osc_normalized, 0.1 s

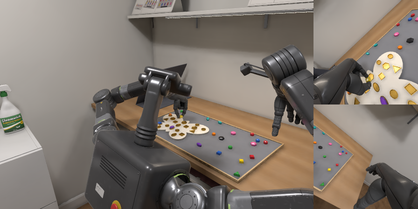R 435 -275 245, 0 0 -100, 100 0 0, 96, tips 15 -12 123, 21 106 124, 4 106 125, -13 107 122, -28 104 102. L 552 270 75, 0 -1 -100, -99 13 0, 4, tips 15 -33 124, 16 -59 125, 7 -44 65, -10 -42 57, -22 -41 52. Base. Camera -215 -515 561, 58 73 -36, 77 -63 -6

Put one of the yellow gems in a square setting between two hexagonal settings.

[0.000, 0.000, 0.000, 0.000, 0.000, 0.000, -1.00, 0.000, 0.000, 0.000, 0.000, 0.000, 0.000, 0.000, 0.000, 0.000, 0.000, 0.000, 0.000, 0.000, 0.000, 0.000, -0.003, 0.064, -0.041, -0.001, -0.001, 0.065, 1.00, 0.000, 0.000, 0.000, 0.000, 0.000, 0.000, 0.000, 0.000, 0.000, 0.000, 0.000, 0.000, 0.000, 0.000, 0.000, 0.000, 0.000, 0.000]
